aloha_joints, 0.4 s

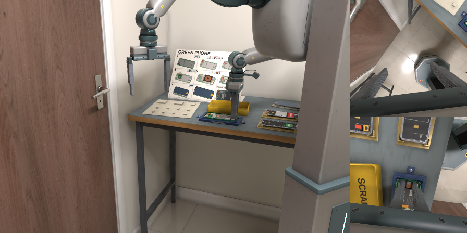R joints 59 29 -93 100 -121 78 31, 517 -115 32, 0 0 -100, -69 72 0, 21. L joints 114 -24 142 126 -84 -44 -95, 464 319 218, 0 0 -100, 0 -100 0, 128. Torso joints 910. Base. Camera -648 723 534, 86 -39 -34, -42 -91 0
[1.987, -0.412, 2.479, 2.205, -1.467, -0.766, -1.657, 1.00, 1.024, 0.513, -1.621, 1.748, -2.107, 1.355, 0.547, 0.17, 0.910, 0.000, 0.000, 0.000]

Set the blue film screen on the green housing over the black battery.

[1.987, -0.413, 2.480, 2.206, -1.466, -0.766, -1.657, 1.00, 1.069, 0.637, -1.590, 1.830, -2.049, 1.375, 0.503, 0.48, 0.910, 0.000, 0.000, 0.000]
